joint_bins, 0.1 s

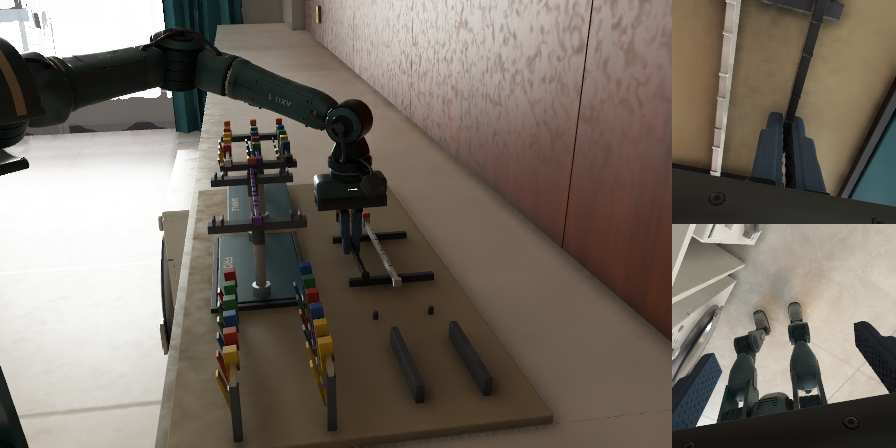R joints 112 39 -89 109 -69 98 -108, 395 -133 258, 0 0 -100, 0 -100 0, 110. L joints 51 96 -69 81 -84 73 -61, 319 634 42, 0 1 -100, -72 -70 -1, 5. Torso joints 490. Base. Camera 878 -189 481, -54 75 -37, 82 58 -2

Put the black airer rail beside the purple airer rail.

128 128 128 128 128 128 128 255 131 135 135 141 128 137 136 0 128 128 128 128
